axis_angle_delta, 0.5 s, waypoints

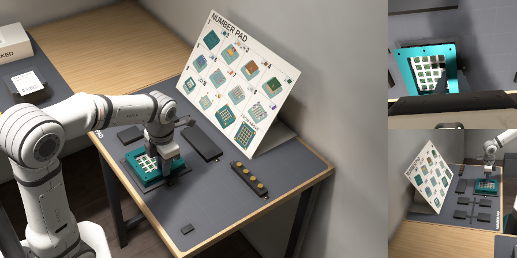R 369 172 41, -1 -1 -100, 20 -98 0, 22. Camera 134 -634 985, 27 67 -69, 93 -38 0

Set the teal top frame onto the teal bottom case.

position: -0.1 0.0 -0.4; rotation: 0.89 0.43 -0.16 0.2; gripper: 1.2
